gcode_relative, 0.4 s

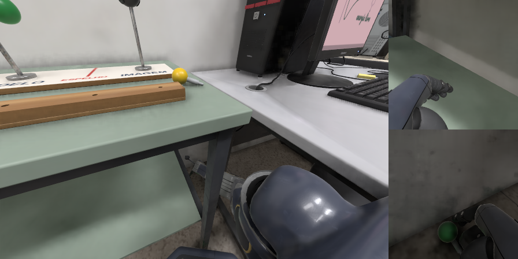R 598 -464 47, 35 17 -92, 34 -94 -5, 96, tips 15 -12 123, 24 104 125, 6 106 126, -10 40 66, -22 39 59. L 424 379 511, 42 -67 -61, -85 -52 -1, 96, tips 15 12 123, 21 -106 124, 4 -106 125, -13 -107 122, -28 -104 102. Base. Head -39 35. Camera 100 -55 886, 63 -51 -58, -63 -78 0

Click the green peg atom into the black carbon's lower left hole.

T1 G91 G1 X2.4 Y5.5 Z-7.1 A-1.1 B1.0 C3.2 S96.0
